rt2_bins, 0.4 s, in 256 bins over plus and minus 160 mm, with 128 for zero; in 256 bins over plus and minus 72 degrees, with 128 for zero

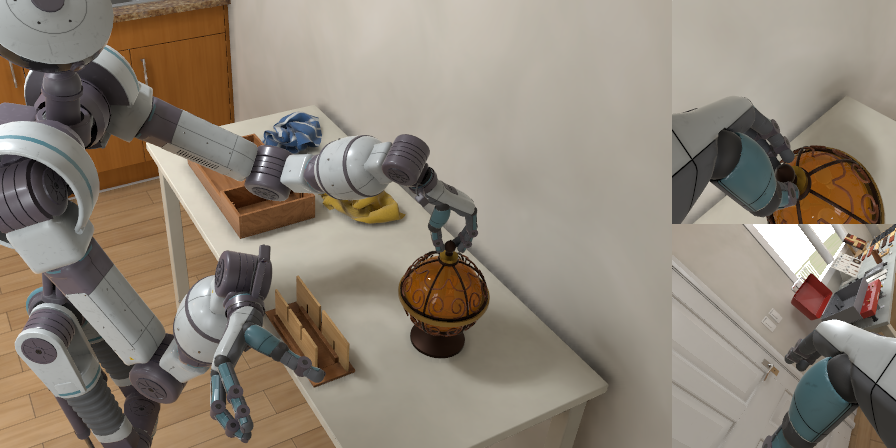R 490 -587 479, 69 -68 -25, -70 -72 0, 119, tips 21 -14 152, 30 130 154, 6 130 155. L 832 30 301, 0 -3 -100, -96 -28 1, 25, tips 21 -36 153, 34 -83 155, 9 -80 155. Base. Camera 558 -1369 1379, 1 80 -59, 100 1 2

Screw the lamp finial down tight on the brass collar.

0 128 128 128 128 128 128 0 128 128 128 128 128 128 128 128 128 128 129 126 128 128 112 247 129 117 124 127 136 126 127 133 125 128 128 128
